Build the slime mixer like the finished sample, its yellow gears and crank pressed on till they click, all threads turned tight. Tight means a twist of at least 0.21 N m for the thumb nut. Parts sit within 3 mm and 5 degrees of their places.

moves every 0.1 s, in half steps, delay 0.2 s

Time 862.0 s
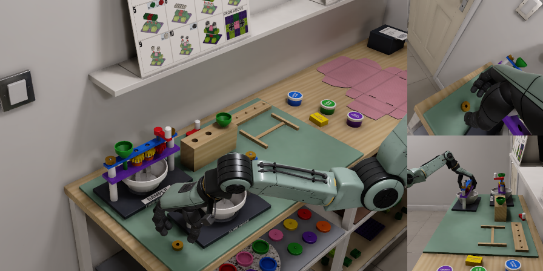C535 R490733484500600506411497545049t519522648i531590650m508590650r487548579e602695486

R499546506m500495500
R498540504t500504500i500496500m500495500
R500524500t500503500i500496500m500495500
Rm500495500
Rt500503500i500496500m500495500
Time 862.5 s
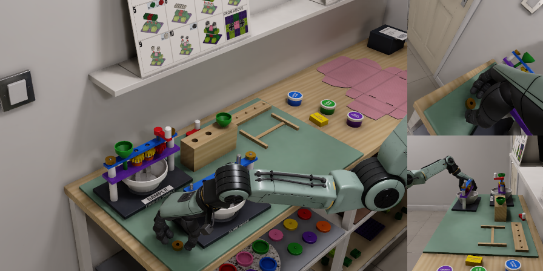C535 R490743485500600506411498545037t520529648i531585650m508584650r487548579e603695487

Rt500503500i500496500m500495500
Rt500503500m500495500
Rt500504500i500496500m500495500
Rt500504500i500496500m500495500
Rt500504500m500495500
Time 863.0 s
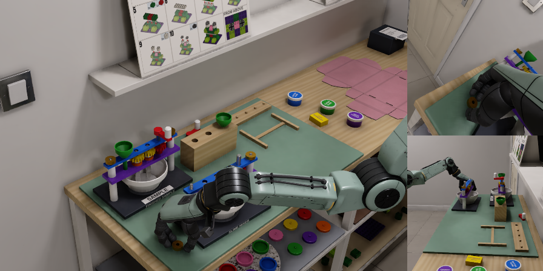C535 R490743485500600506411497545027t519532649i531579650m508576650r487548579e603696487

Rt500504500i500496500m500498500
Rt500499500i500496500m500500499
Rt500499500
Rt500504499i499500500m500497499
Rt501509498i499500499m500496499r500501498
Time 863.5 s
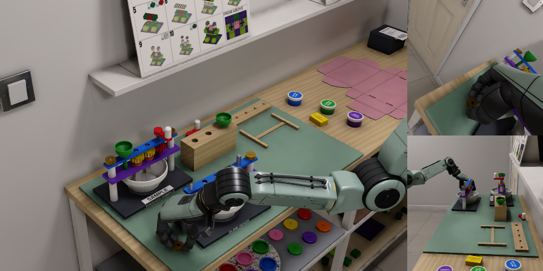C535 R490743485500600506411497545021t519534649i531574650m508573650r487548579e603696487

Rt501507499i499500500r500500496
Rt500507499i500498500
Rm500496499r500500497
Rt500507498i500497499r500500497
Rr500500497
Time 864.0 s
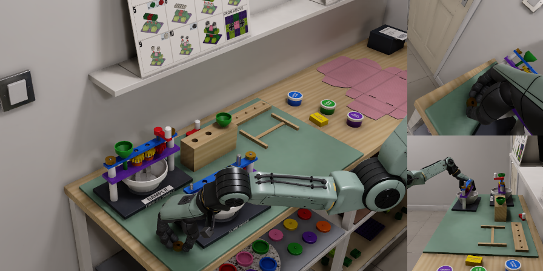C535 R490743485500600506411497545019t520535649i531575650m508572650r487548576e603696487

Rr500500497
Rt500508498r500501497
R500494500r500501497
R498486501m500495498r500501497
R492466503i499497499r500501498
